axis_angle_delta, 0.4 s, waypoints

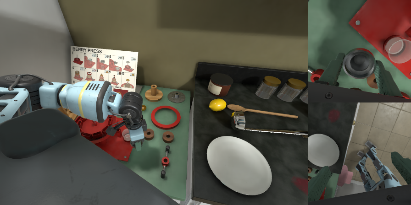R 349 -276 1261, 0 0 -100, -64 -76 -1, 110. L 364 289 878, 0 0 -100, 64 77 0, 54. Base. Head 33 43. Camera 123 45 1415, 61 40 -68, 54 -84 0

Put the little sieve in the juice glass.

right position: 0.0 0.0 0.0
left position: 2.7 7.4 0.7; rotation: -0.09 0.23 0.97 0.5; gripper: 4.5
base: 0.0 0.0 0.0
